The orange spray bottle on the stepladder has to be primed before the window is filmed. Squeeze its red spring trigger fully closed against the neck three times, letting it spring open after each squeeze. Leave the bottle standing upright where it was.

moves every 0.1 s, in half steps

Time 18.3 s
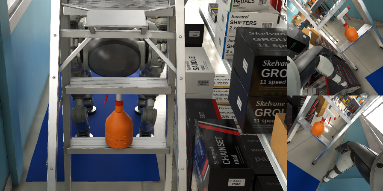C527 R439681696500600500504500400080t513490603i518589604m503590605r489590602l476588586e408645793 L524684697500600500496500600081t513510603i518411604m503411605r489410602l476412586e551643794

hold
R501502498500498500500
R507506488496494502500
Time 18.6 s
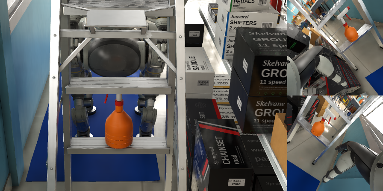C527 R439681696500600500505500400080t513490603i518589604m503590605r489590602l476588586e408645792 L524684697500600500496500600081t513510603i518411604m503411605r489410602l476412586e551643794

R517514470490484507500
R530522450482474514500e503522462
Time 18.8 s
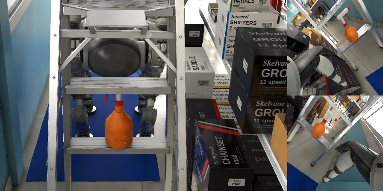C527 R440683693498600496510497401080t513490603i518589604m503590605r489590602l476588586e407646790 L524684697500600500496500600081t513510603i518411604m503411605r489410602l476412586e551643794

R542528434476464519500e506528449
R554532418468456523500e504532435
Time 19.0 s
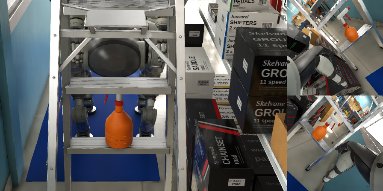C527 R444685686492599487523489403080t513490603i518589604m503590605r489590602l476588586e408649785 L524684697500600500496500600081t513510603i518411604m503411605r489410602l476412586e551643794

R564532408461448528500e499534422
R572530404456442535500e499532412
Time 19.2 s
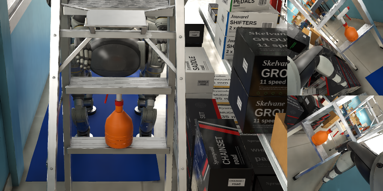C527 R451689676485595472542480412080t513490603i518589604m503590605r489590602l476588586e408653777 L524684697500600500496500600081t513510603i518411604m503411605r489410602l476412586e551643794

R577526403453438540500e498526406
R578524406450438543500e497520400
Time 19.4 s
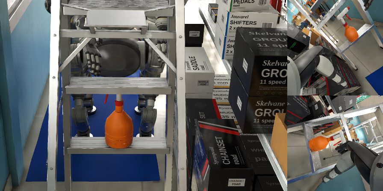C527 R459692664480586452564474428080t513490603i518589604m503590605r489590602l476588586e408656766 L524684697500600500495500600081t513510603i518411604m503411605r489410602l476412586e551643794

R576520415449438544500e497514400
R569518424451440546500e496508405
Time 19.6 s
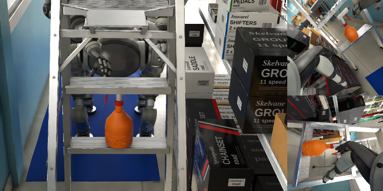C527 R467693654480571433583475449080t513490603i518589604m503590605r489590602l476588586e408658756 L524684697500600500495500600081t513510603i518411604m503411605r489410602l476412586e551643794

R561516436453444542500e496502412
R550514447458450539500e496496422
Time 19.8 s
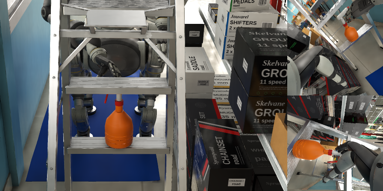C527 R474695647485555418594483472080t513490603i518589604m503590605r489590602l476588586e408658746 L524684697500600500495500600081t513510603i518411604m503411605r489410602l476412586e551643794

R536512459466460532500e496494435
R524508471472470524500
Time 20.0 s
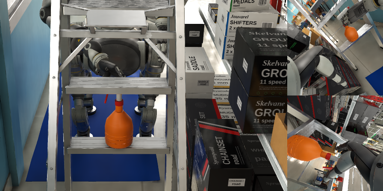C527 R478695642492542410599493488080t513490603i518589604m503590605r489590602l476588586e408657739 L524684697500600500495500600081t513510603i518411604m503411605r489410602l476412586e551643794

R516506482484480515500
R507502490492490507500
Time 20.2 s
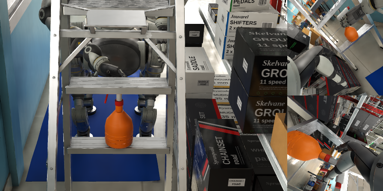C527 R480696639497535406600499497080t513490603i518589604m503590605r489590602l476588586e408657736 L524684697500600500495500600081t513510603i518411604m503411605r489410602l476412586e551643794

hold
hold
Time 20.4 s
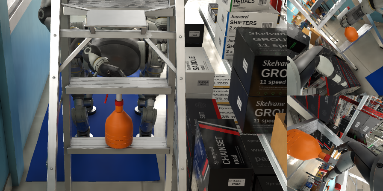C527 R480696639498534406600500498080t513490603i518589604m503590605r489590602l476588586e408657735 L524684697500600500495500600081t513510603i518411604m503411605r489410602l476412586e551643794

hold
R507508478t500503501i500497501m500497500r500497500l500498501
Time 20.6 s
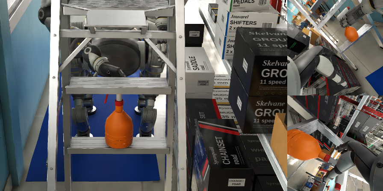C527 R480696639498534406600500498080t513490603i518589604m503590605r489590602l476588586e408657735 L524684697500600500495500600081t513510603i518411604m503411605r489410602l476412586e551643794

R511516456t500505501i500495501m500495500r500495500l500497502
R509518452m500495500r500495500
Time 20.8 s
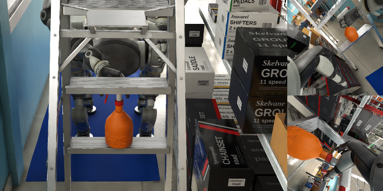C527 R482698633498534406600500498080t513493604i518585605m503586605r490586602l476586587e411657731 L524684697500600500496500600081t513510603i518411604m503411605r489410602l476412586e551643794

R502514461t500504501i500497501m500498500r500497500l500498501
R500510473t500510502i500494501m500497500
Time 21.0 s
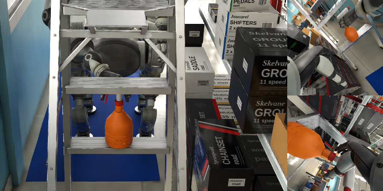C527 R482699629498534406600500498077t513495605i518584606m503585605r490584602l476584588e413656728 L524684697500600500496500600081t513510603i518411604m503411605r489410602l476412586e551643794

R503506482t500501500i500499500m500499500
R503502490
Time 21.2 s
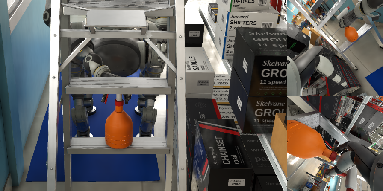C527 R482700628498534406600500498072t513498605i518581606m503583605r490584602l476584588e414656726 L524684697500600500495500600081t513510603i518411604m503411605r489410602l476412586e551643794

Rt500496499l500499500
R500502500
Rt500499500l500499501
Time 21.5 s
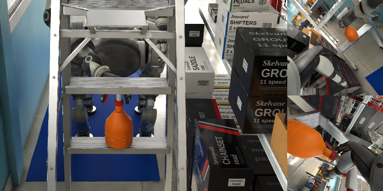C527 R482700627498534406600500498076t513495604i518583606m503584605r490584602l476583588e415656726 L524684697500600500495500600081t513510603i518411604m503411605r489410602l476412586e551643794

Rt500502500i500499500m500498500r500498500l500489504
R502500501t500506500i500495500m500495500r500495500l501485504
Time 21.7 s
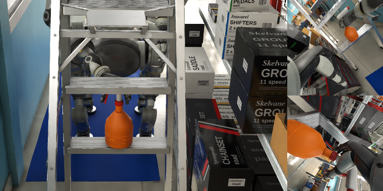C527 R482700627498534406600500498075t513495605i518583606m503583605r490584602l476581589e415656726 L524684697500600500495500600081t513510603i518411604m503411605r489410602l476412586e551643794

R504500501t500509500i500492500m500491500r500492500l501495502
R507500500t500502500i500490500m500490500r500490500l500499500
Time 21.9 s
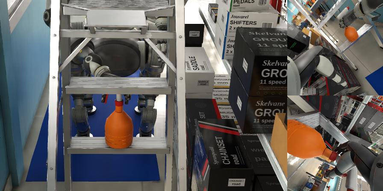C527 R482700627498534406600500498067t513499604i518578606m503579605r490580602l477572592e415656726 L524684697500600500496500600081t513510603i518411604m503411605r489410602l476412586e551643794

R507500500t500498500i500490500m500489500r500489500l500498500
R507500500i500489500m500489500r500489500l500492500
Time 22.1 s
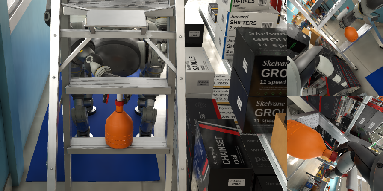C527 R483700627498534406600500498062t513498604i518572606m503572605r490573602l477572592e416656726 L524684697500600500496500600081t513510603i518411604m503411605r489410602l476412586e551643794

R506500499i500489500m500489500r500489500l500490500
R506498499t500507501i500501500m500501500r500496500l500498500
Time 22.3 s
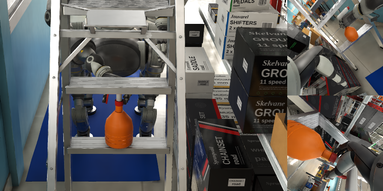C527 R484700627498534406600500498059t513495604i518567606m503566605r490566602l477566592e416656726 L524684697500600500496500600081t513510603i518411604m503411605r489410602l476412586e551643794

R504500501t500517501i500501499m500502499
Rt500525500i500497499m500501499
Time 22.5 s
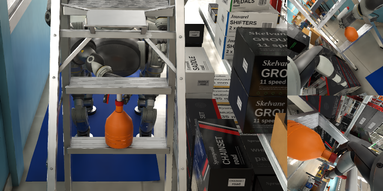C527 R484700627498534406600500498056t513499605i518569606m503568605r490565602l477566592e417656726 L524684697500600500496500600081t513510603i518411604m503411605r489410602l476412586e551643794

R503500500t500522500i500491499m500496499
R503500500t500517498i499486498m500491498l500499500
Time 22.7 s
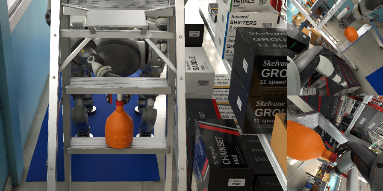C527 R485700627498534406600500498043t513511605i518567605m503567605r490565602l477567592e417656726 L524684697500600500496500600081t513510603i518411604m503411605r489410602l476412586e551643794

Rt500515497i499482497m500487498r500496500l500496500
Rt500515497i499482497m500487499r500493500l500492500
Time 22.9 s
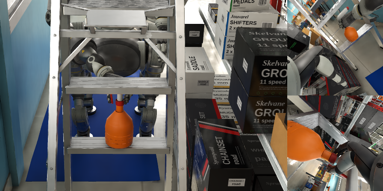C527 R485700627498534406600500498039t513511605i517564605m503562604r490565602l477566592e417656726 L524684697500600500495500600081t513510603i518411604m503411605r489410602l476412586e551643794

Rt500518497m501491499r500491500l500491500
Rt499520496m501495500r500493500l500493500
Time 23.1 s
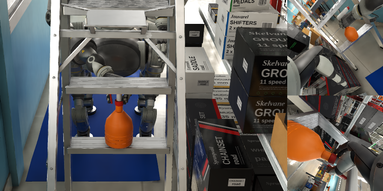C527 R485700627498534406600499498037t514510605i517562605m503558604r490559602l477560592e417656726 L524684697500600500495500600081t513510603i518411604m503411605r489410602l476412586e551643794

Rm501497500
Rt499516498i500489498l500499500
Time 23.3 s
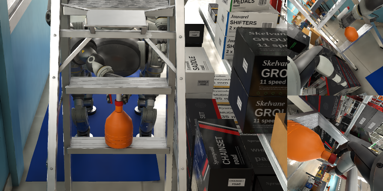C527 R485700627498534406600499498037t514510605i517562605m503558605r490556602l477558592e417656726 L524684697500600500496500600081t513510603i518411604m503411605r489410602l476412586e551643794

R499500502t499506500i500496500m500499500r500501500l500501500
R497500500t500500501i500501500m500501500r500502500
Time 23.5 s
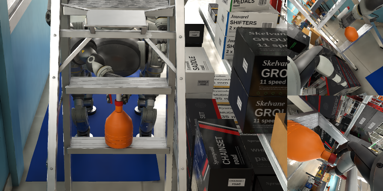C527 R485700627498534406600499498039t515509605i518563606m503558605r490557603l477558592e417656726 L524684697500600500496500600081t513510603i518411604m503411605r489410602l476412586e551643794

Rt500499500l500502500
Ri500501500m500501500r500502500
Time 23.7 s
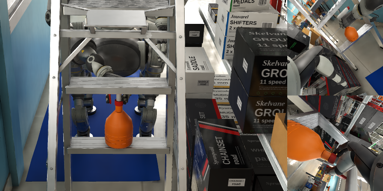C527 R484700627498534406600500498044t515505605i518565606m503559605r490558603l477560592e417656726 L524684697500600500496500600081t513510603i518411604m503411605r489410602l476412586e551643794

R497500500t499501500m500501500r500502500l500502500
Rt499501500i499502500m500503500r500504500l500503500
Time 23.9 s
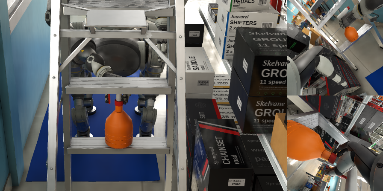C527 R484700627498534406600500498047t515503605i518566606m503560605r489560603l477561592e416656726 L524684697500600500496500600081t513510603i518411604m503411605r489410602l476412586e551643794

R496500499t499498500i499507500m500510500r500508500l499508500
R494500501t498496500i499512499m501518500r500513500l500514499
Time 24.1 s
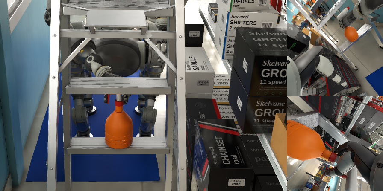C527 R483700627498534406600500498054t514501605i517571606m502565605r489564603l476566592e416656726 L524684697500600500496500600081t513510603i518411604m503411605r489410602l476412586e551643794

R494500501t498493499i500515498m501522498r500517499l500514498
R496502499t498490499i500514499m502523498r500516499l501512497
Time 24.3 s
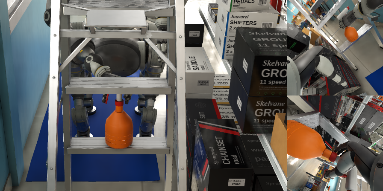C527 R483700628498534406600500498071t513496604i517580605m503580604r489575602l477576591e415656726 L524684697500600500496500600081t513510603i518411604m503411605r489410602l476412586e551643794

Rt499491498i501507500m500509500r500512499l500508498
Rm500500501r500506500
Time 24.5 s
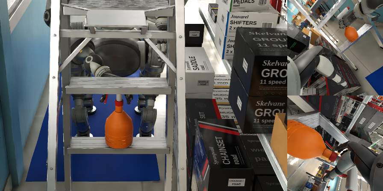C527 R483700627498534406600500498080t512489603i518585605m504588604r489583602l477581589e415656726 L524684697500600500496500600081t513510603i518411604m503411605r489410602l476412586e551643794

Rt501501500i500498500
Rt501504501l500502499
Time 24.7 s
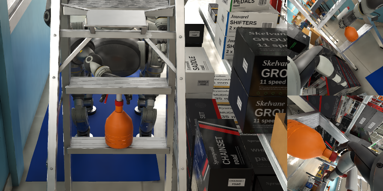C527 R483700627498534406600500498080t512490603i518584605m504584605r489584602l477582589e415656726 L524684697500600500496500600081t513510603i518411604m503411605r489410602l476412586e551643794

Rt501506501i500498500m500498500r500498500l500499500
R502500501t500508501i500495500m500495500r500494500l500497501
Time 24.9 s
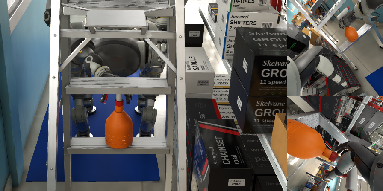C527 R483700627498534406600500498076t513494604i518583605m504583605r489583602l477582589e415656726 L524684697500600500496500600081t513510603i518411604m503411605r489410602l476412586e551643794

Rt500509500i500492500m500492500r500491500l500493503
R504500501t500502500i500490500m500490500r500489500l500492503
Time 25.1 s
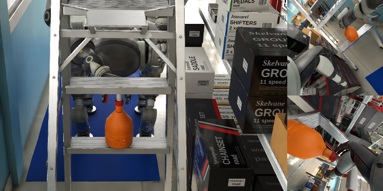C527 R483700627498534406600500498067t513498604i517577605m504578605r489577602l477578591e415656726 L524684697500600500496500600081t513510603i518411604m503411605r489410602l476412586e551643794

R507498500i500489500m500489500r500489500l500490502
R507500500i500489500m500489500r500489500l500489501
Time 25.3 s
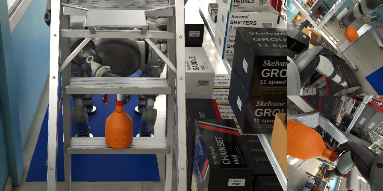C527 R484700627498534406600500498062t513496604i517571605m504571605r489570602l477571592e416656726 L524684697500600500496500600081t513510603i518411604m503411605r489410602l476412586e551643794

R506500499i500489500m500488500r500489500l500490500
R504500501t500505501i500500501m500498500r500497500l500497500
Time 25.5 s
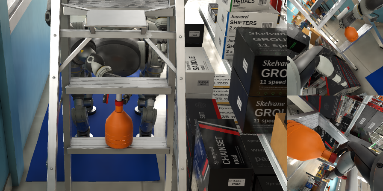C527 R484700627498534406600500498057t513495604i518566605m504565605r489563602l477565592e416656726 L524684697500600500496500600081t513510603i518411604m503411605r489410602l476412586e551643794

Rt499514501i500499500m500502500
R503500500t499523501i500496500m500502500
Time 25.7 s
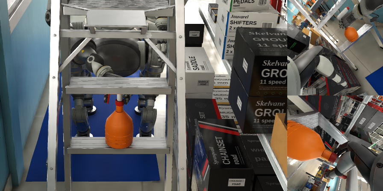C527 R484700627498534406600500498054t513501605i518568606m504568605r489564602l477566592e417656726 L524684697500600500496500600081t513510603i518411604m503411605r489410602l476412586e551643794

Rt500525500i500489498m500498499
Rt500517499i500488498
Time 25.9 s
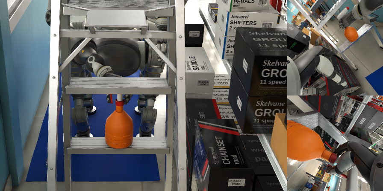C527 R485700627498534406600500498041t513511605i518565605m504566605r489565602l477566592e417656726 L524684697500600500496500600081t513510603i518411604m503411605r489410602l476412586e551643794

R500500500t500515498i500482497m500491499r500497500l500497499
Rt500516497i499482496m500491499r500493500l500494499
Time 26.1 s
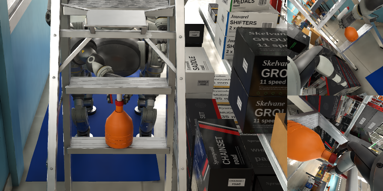C527 R485700627498534406600499498040t514510605i518563605m503563604r489564602l477564592e417656726 L524684697500600500496500600081t513510603i518411604m503411605r489410602l476412586e551643794

Rt500518496i499481496m500491499r500491500l500492500
Rt499520496i499483496m500495499
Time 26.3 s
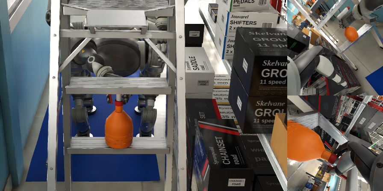C527 R485700627498534406600499498039t514510605i517562605m503560604r489558602l477559592e417656726 L524684697500600500495500600081t513510603i518411604m503411605r489410602l476412586e551643794

Rt499521496
Rt499516498i500488498m500498500
Rt500505500i500496500m500499500r500501500l500501500
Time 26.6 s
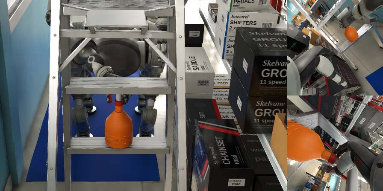C527 R485700627498534406600499498039t514509605i518562606m503560605r489556602l477558592e417656726 L524684697500600500496500600081t513510603i518411604m503411605r489410602l476412586e551643794

R497500500t500499500i500501500m500501500
R497500500r500502500l500502500
